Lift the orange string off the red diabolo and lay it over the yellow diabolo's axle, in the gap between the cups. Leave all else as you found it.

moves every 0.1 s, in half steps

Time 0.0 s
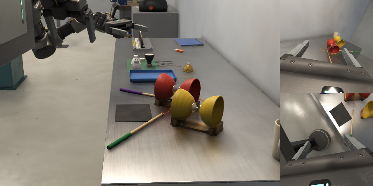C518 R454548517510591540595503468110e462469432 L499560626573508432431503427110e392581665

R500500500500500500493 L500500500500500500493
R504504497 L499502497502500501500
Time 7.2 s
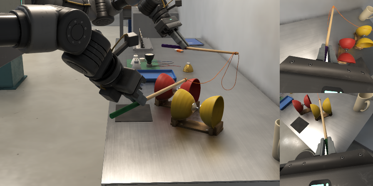C518 R502575457547566558578500437011e424521375 L545570596562570463448501414011e460544659

hold
hold
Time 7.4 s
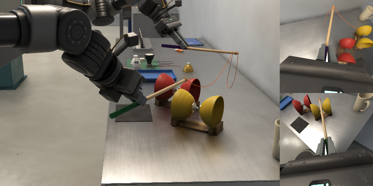C518 R502575457547566558578500437011e424521374 L545570596562569463448501414011e460544659

hold
hold
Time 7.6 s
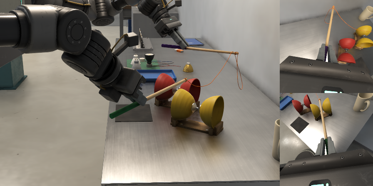C518 R502575457547566558578500437011e424521374 L545570596562569463448501414011e460544659

hold
hold
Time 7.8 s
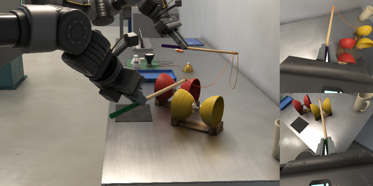C518 R502575457547566558578500437011e424521374 L545570596562569463448501414011e460545659

hold
hold
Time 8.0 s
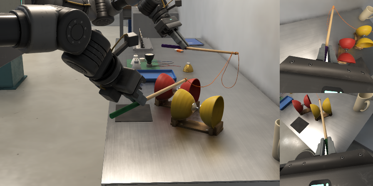C518 R502575457547566558578500437011e424521374 L545570596562569463448501414011e460545659

hold
hold
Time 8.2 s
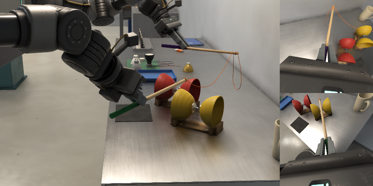C518 R502575457547566558578500437011e424521375 L545570596562570463448501414011e460545659

hold
hold
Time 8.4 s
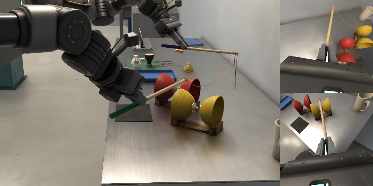C518 R502575457547566558578500437011e424521375 L545570596562570463448501414011e460545659

hold
hold
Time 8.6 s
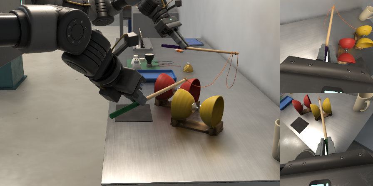C518 R502575457547566558578500437011e424521375 L545570596562570463448501414011e460545659

hold
hold
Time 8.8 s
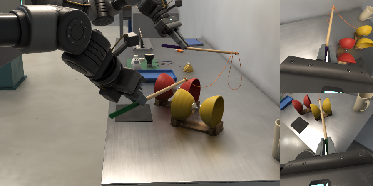C518 R502575457547566558578500437011e424521375 L545570596562570463448501414011e460545659

hold
hold
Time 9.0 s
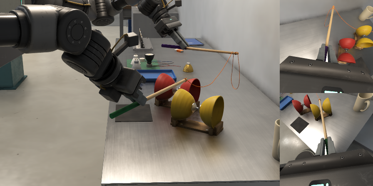C518 R502575457547566558578500437011e424521375 L545570596562570463448501414011e460545659

hold
hold
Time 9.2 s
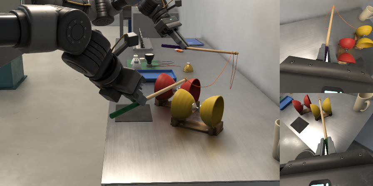C518 R502575457547566558578500437011e424521375 L545570596562570463448501414011e460545659

hold
hold
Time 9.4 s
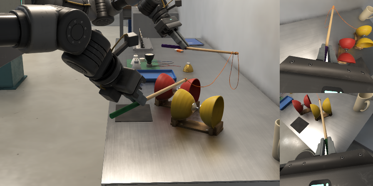C518 R502575457547566558578500437011e424521375 L545570596562570463448501414011e460545659

hold
hold
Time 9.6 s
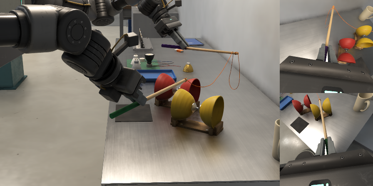C518 R502575457547566558578500437011e424521375 L545570596562570463448501414011e460545659

hold
hold
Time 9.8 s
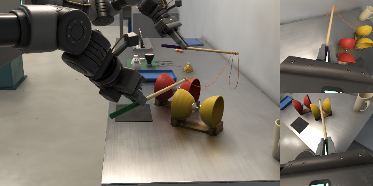C518 R502575457547566558578500437011e424521375 L545570596562570463448501414011e460545659

hold
R499510502 L500512500
R498526504 L498530499
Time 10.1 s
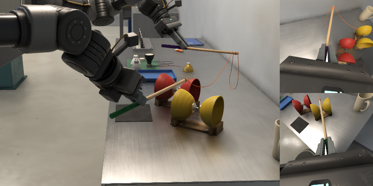C518 R502575457547566558578500437011e424521375 L545571596562569463448501414011e460545659

R498550508499502502500 L498556499499502502500
R499568511496504503500e520522510 L499576497
